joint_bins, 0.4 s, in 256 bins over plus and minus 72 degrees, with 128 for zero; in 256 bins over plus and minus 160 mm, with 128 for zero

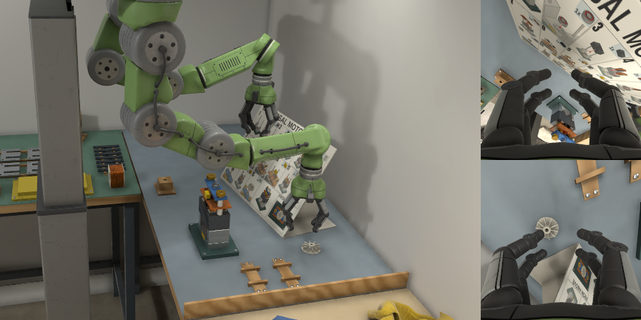R joints -11 -3 52 42 144 112 -8, 519 -112 879, -2 0 -100, -95 31 1, 50, tips 18 -33 146, 18 33 147, -18 33 147, -18 -33 147. L joints 0 -23 83 53 119 149 -105, 475 200 1040, 0 0 -100, 73 -68 0, 30, tips 19 23 147, 18 -23 147, -18 -23 147, -18 23 147. Torso joints 827. Base. Camera -103 -1388 1703, 29 86 -42, 96 -29 7

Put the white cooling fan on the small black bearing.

132 144 113 117 135 114 121 100 128 128 128 128 128 128 128 128 128 128 128 128 128 128 128 128 128 128 128 60 128 128 128 128 128 128 128 128 128 128 128 128 128 128 128 128
